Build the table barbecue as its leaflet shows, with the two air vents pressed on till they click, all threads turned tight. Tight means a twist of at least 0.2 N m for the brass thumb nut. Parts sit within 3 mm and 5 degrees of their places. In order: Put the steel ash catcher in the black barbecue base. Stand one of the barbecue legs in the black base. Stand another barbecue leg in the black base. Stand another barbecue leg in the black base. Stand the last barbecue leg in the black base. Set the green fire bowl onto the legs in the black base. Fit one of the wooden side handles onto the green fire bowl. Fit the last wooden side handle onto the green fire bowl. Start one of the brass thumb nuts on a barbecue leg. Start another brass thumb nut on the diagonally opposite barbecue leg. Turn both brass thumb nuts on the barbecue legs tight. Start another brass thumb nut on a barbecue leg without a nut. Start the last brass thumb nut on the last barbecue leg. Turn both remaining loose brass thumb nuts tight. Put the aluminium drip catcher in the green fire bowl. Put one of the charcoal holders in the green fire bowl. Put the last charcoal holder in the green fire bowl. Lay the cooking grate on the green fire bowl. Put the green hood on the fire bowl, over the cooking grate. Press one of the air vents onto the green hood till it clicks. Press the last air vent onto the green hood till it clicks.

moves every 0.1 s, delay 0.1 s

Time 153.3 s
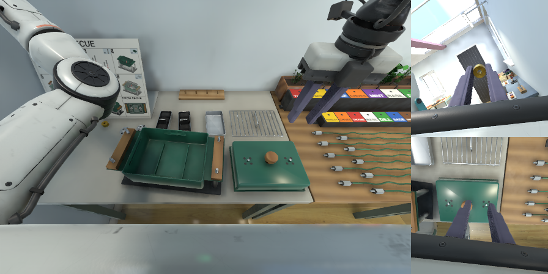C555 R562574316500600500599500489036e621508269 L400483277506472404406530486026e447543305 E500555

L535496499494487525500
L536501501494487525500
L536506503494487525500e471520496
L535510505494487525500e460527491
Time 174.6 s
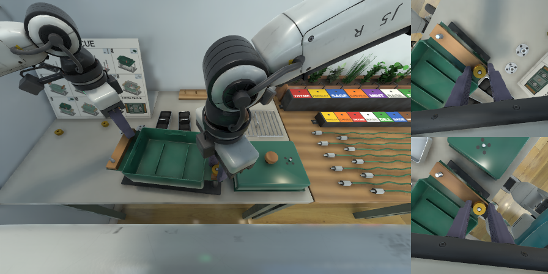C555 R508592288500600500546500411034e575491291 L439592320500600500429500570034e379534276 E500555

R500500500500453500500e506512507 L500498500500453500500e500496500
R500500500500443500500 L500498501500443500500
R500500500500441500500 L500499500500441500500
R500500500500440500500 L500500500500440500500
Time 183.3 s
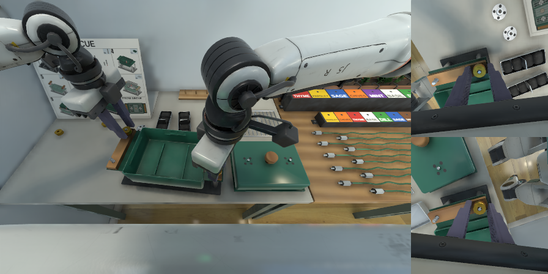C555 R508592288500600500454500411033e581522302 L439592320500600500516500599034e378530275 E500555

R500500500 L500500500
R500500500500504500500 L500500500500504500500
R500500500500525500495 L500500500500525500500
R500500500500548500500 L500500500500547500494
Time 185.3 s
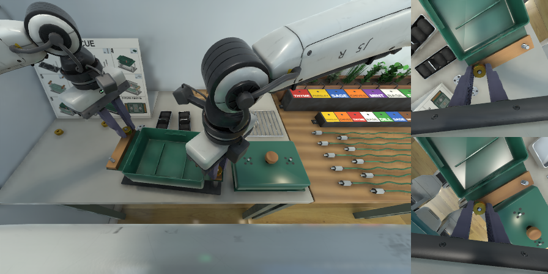C555 R507592288500600500579500562025e580506298 L439592320500600500445500417026e379533276 E500555

R501500499500559500500e497485494 L500500500500559500500
R501500499500559500500 L500500500500559500500
R501500499500560500500 L500500500500559500500e500498500
R501500499500560500500 L500500500500560500500
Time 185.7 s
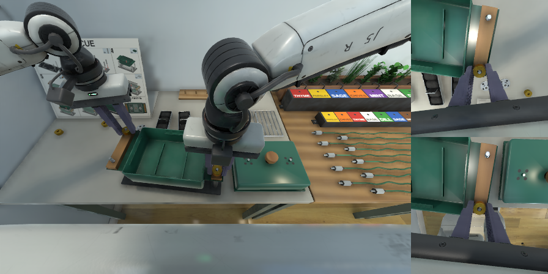C555 R508592288500600500597500477025e578500296 L439592320500600500400500491026e379534276 E500555

R501500499500559500500 L500500500500560500500
R500500499500555500510e494484491 L500500500500555500510
R500500500500535500509 L500500500500534500508
L500500500500512500500
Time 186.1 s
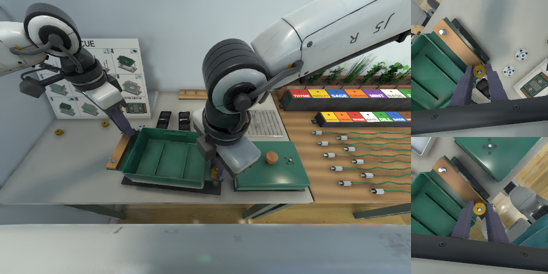C555 R508592288500600500549500413025e576493292 L439592320500600500426500567030e379534276 E500555

L500500500500502500500
R500500500500500500500
hold
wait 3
R500500500500477500500 L500500500500475500500
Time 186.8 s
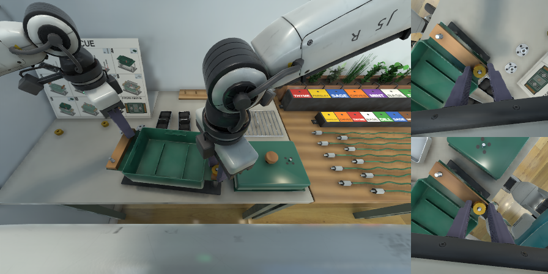C555 R508592288500600500545500411034e575492292 L439592320500600500429500571034e379534276 E500555

R500500500500454500500e503506504 L500500500500450500500e500497500
R500500500500446500500e506515508 L501500500500442500500
R500500500500446500500 L500500500500441500500
R500500500500446500500 L500500500500440500500
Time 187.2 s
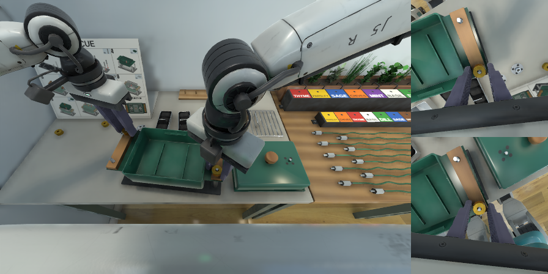C555 R508592288500600500585500447034e577496294 L439593320500600500402500520034e379533276 E500555

R500500500500445500500 L500500500500440500500
R500500500500445500500e504510504 L500500500500441499500e500497500
R500500500500446500500 L500500500500441499500
R500500500500446500500 L500500500500441500500
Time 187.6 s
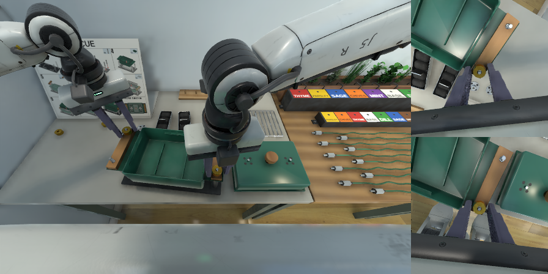C555 R508592288500600500597500526034e579503297 L439593320500600500424500436034e379533276 E500555

R500500500500446500500 L500500500500441500500
R500500500500446500500 L500500501500440500500
R500500500500445500500e502510503 L500500500500440500500e500497500
R500500500500445500500 L500500500500441500500
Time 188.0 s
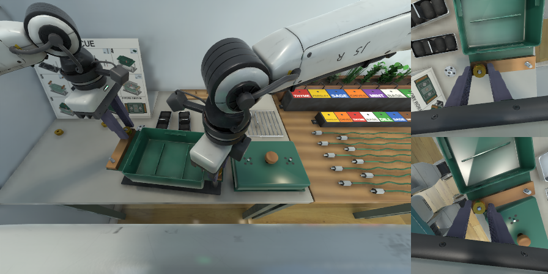C555 R508592288500600500547500588034e580509299 L439592320500600500503500400034e379533276 E500555

R500500500500446500500 L500500500500441500500
R500500500500446500500 L500500500500440500500
R500501500500446500500e501508502 L500500500500440500500e499497500
R500500500500446500500 L500500500500441500500
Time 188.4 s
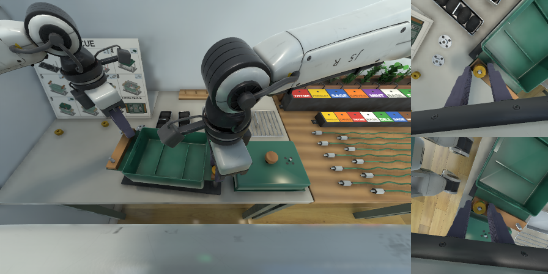C555 R508592288500600500467500594034e581513300 L439592320500600500580500440034e379532276 E500555

R500500500500446500500 L500500500500441500500
R500500500500445500500 L500500500500441500500
R500500500500445500500e500505501 L500500500500441500500
R500500500500446499500 L500500499500441500500
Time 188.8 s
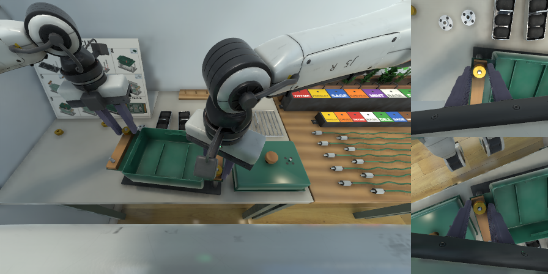C555 R508592288500600500408500540034e581517301 L439592320500600500597500525034e379532276 E500555

R500500500500446500500 L500500499500440500500e501495500
R500500500500446500500 L500500500500440500500
R500500500500449500487 L500499501500445500487
R499500500500468500500 L500500500500466500500
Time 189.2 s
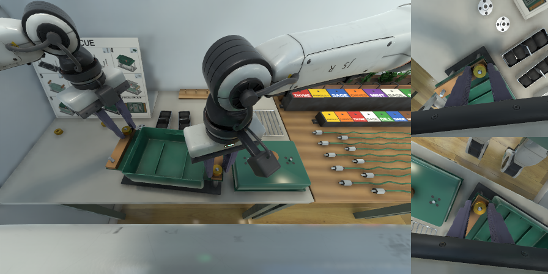C555 R508592288500600500408500460034e582520301 L439592320500600500541500591034e378530275 E500555

R500501500500489500500 L500501500500488500500
hold
hold
hold
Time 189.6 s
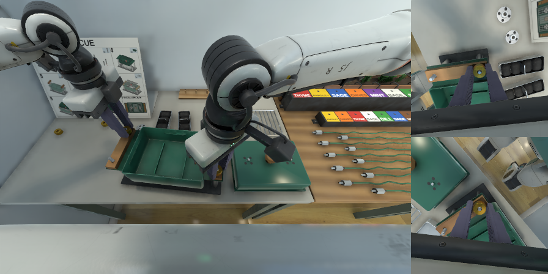C555 R508592288500600500423500436026e582522302 L439592320500600500511500599025e378530275 E500555

R501500500500504500500 L500500500500504500495
R501500500500523499495e500494500 L500500500500525500500
R501500500500543499500 L500500500500547501500
R501500500500553499500 L500500500500557501500
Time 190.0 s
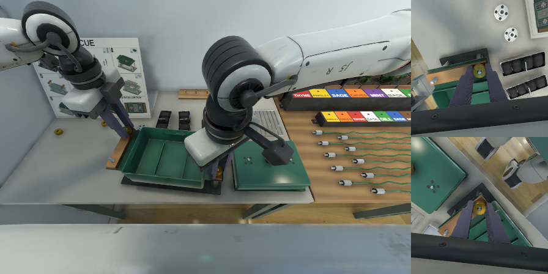C555 R508592288500600500415500448025e581521302 L439592320500600500527500596025e378531275 E500555

R501500500500555500500e500491498 L500500500500559500500
R501500500500555500500 L500500500500560500500
R501500500500555500500 L500500500500560500500
R501500500500555500500e499489497 L500500500500559500500
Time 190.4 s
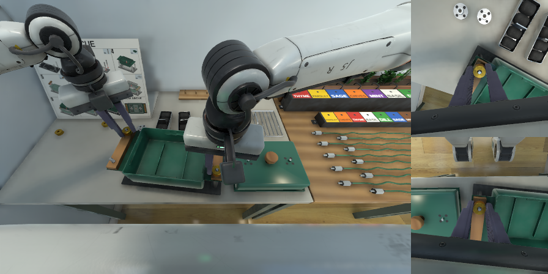C555 R508593288500600500403500525025e581518301 L439593320500600500591500541025e379532276 E500555

R501500500500555499500 L500500500500559500500
R501500500500555499500 L500500500500559500500e500500500
R501500500500554500500 L500500500500560500500
R501500500500554500500 L500500500500560500500
